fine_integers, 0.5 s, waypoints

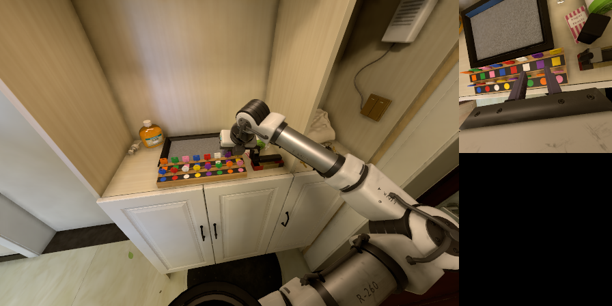R 698 -115 112, 52 14 -85, -1 -99 -17, 34. Base. Head -12 38. Camera 255 -18 460, 77 -17 -61, -21 -98 0
69752,-11549,11176,-28724,775,-7975,3429,0,0,0,-2116,6621

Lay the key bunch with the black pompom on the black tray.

70100,-11513,11847,-28912,761,-7348,3429,17,3,1,-2128,6619
